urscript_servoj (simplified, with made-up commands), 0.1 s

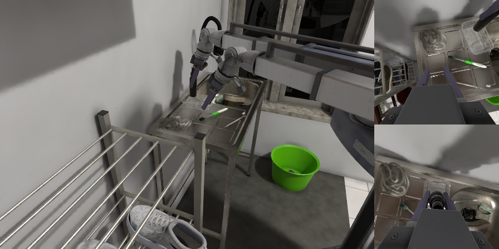R joints 61 151 134 10 -76 -36, 443 -804 897, 27 -13 -95, -45 -90 0, 34. L joints -64 147 171 -8 -65 25, 439 -554 912, 30 -33 -90, -66 -75 6, 36. Torso joints 637. Camera 690 312 1387, -16 -83 -54, -98 20 -1
right: servoj([1.0694, 0.151, 0.134, 0.1763, -1.3241, -0.6300])
right: rq_move(145)
left: servoj([-1.1114, 0.147, 0.171, -0.1335, -1.1261, 0.4334])
left: rq_move(141)
set_torso([0.637])

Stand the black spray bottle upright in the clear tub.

right: rq_move(154)
set_torso([0.630])
